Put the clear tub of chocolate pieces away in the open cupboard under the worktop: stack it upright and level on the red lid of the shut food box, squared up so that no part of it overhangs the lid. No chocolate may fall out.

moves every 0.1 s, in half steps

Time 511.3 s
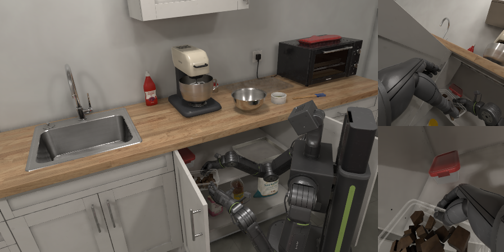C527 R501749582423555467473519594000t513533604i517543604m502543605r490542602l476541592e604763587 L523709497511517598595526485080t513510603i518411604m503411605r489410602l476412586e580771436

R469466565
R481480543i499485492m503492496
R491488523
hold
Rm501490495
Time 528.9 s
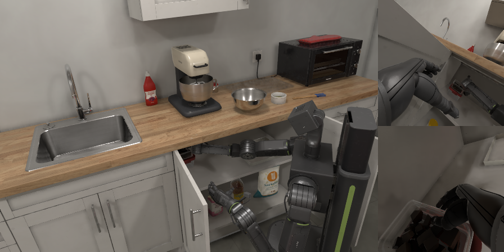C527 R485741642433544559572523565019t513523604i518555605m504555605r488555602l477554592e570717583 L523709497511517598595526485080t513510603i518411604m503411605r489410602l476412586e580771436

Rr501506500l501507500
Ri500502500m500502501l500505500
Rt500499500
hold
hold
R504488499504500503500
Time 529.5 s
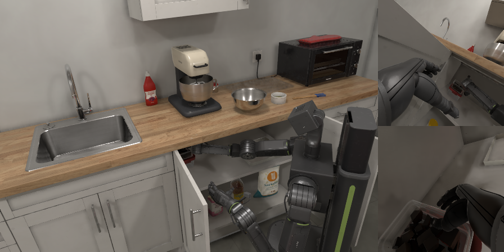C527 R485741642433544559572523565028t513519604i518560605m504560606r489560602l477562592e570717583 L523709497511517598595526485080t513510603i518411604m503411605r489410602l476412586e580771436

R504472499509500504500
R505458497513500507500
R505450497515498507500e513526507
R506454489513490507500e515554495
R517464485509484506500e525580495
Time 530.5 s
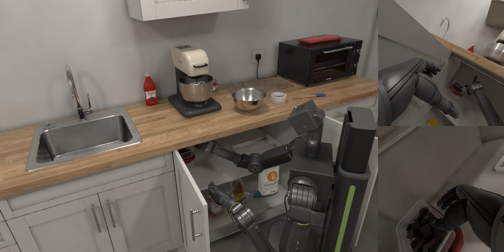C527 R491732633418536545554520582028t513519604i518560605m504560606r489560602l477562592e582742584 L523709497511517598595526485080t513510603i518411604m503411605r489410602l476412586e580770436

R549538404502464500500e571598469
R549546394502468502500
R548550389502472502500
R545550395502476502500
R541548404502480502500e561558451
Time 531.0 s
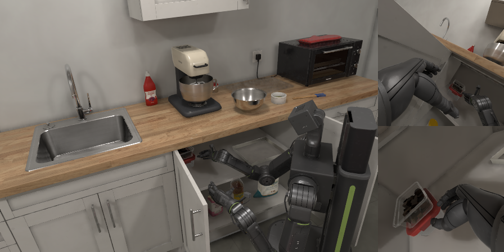C527 R501740612410534527535520592028t513519604i518560605m504560606r489560602l477562592e596760578 L523709497511517598595526485080t513510603i518411604m503411605r489410602l476412586e580770436

R534540419502484502500
R527532436500488502500
R516520458
R509510477
R504504491500498500500
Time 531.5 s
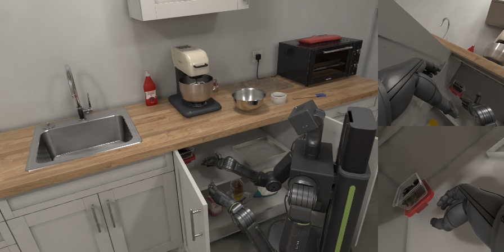C527 R506746600408533519527520594028t513519604i518560605m504560606r489560602l477562592e604767571 L523709497511517598595526485080t513510603i518411604m503411605r489410602l476412586e580770436

hold
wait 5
R500500502
hold
hold
hold
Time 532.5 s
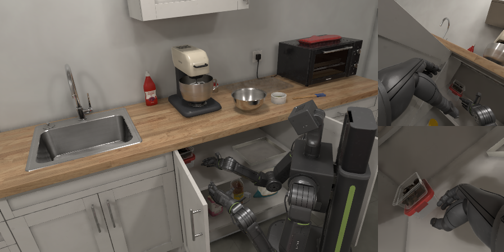C527 R506747599408534519527520594028t513519604i518560605m504560606r489560602l477562592e604767571 L523709497511517598595526485080t513510603i518411604m503411605r489410602l476412586e580770436

hold
hold
hold
hold
hold
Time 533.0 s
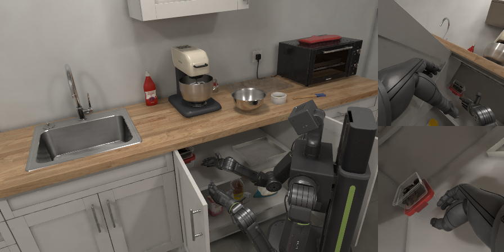C527 R506747599408534519527520594028t513519604i518560605m504560606r489560602l477562592e604767571 L523709497511517598595526485080t513510603i518411604m503411605r489410602l476412586e580770436

done
